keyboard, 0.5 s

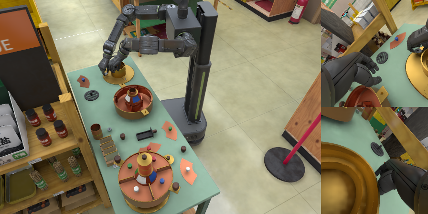R -386 1138 1374, -3 100 -1, -49 -2 -87, 9, tips 13 25 104, 13 56 105, 6 38 53, -9 36 47, -18 35 43. L -280 996 1238, 0 100 0, 93 0 37, 16, tips 13 -25 105, 20 -54 105, 5 -53 105, -9 -34 56, -18 -33 50. Base. Camera 1170, 1 74 68, 100 -1 0

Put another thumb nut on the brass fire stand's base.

R> d1 f1 w1 z4 thumb -12 -14 3 index 9 15 4 middle 0 0 3 ring 0 -1 2 little -1 0 2
